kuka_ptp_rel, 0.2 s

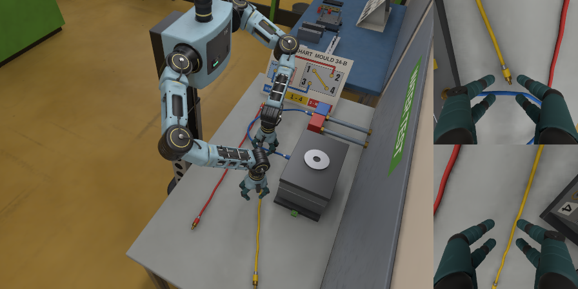R joints 60 61 -90 97 72 -66 4, 434 -309 918, 0 1 -100, 81 58 0, 34, tips 19 -25 131, 19 25 131, -19 25 131, -19 -25 131. L joints 72 -1 -111 77 77 -67 85, 382 -70 913, -1 1 -100, -100 -1 1, 34, tips 19 25 131, 19 -25 131, -19 -25 131, -19 25 131. Torso joints 864. Base. Camera 610 -926 1981, -31 56 -77, 88 47 -1

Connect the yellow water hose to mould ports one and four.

R: PTP_REL {A1 -0.79, A2 -3.13, A3 1.09, A4 -9.16, A5 2.66, A6 1.21, A7 -1.34}
R: GRIP(34.0)
L: PTP_REL {A1 -2.32, A2 -1.90, A3 0.54, A4 -4.14, A5 -1.00, A6 0.44, A7 6.55}
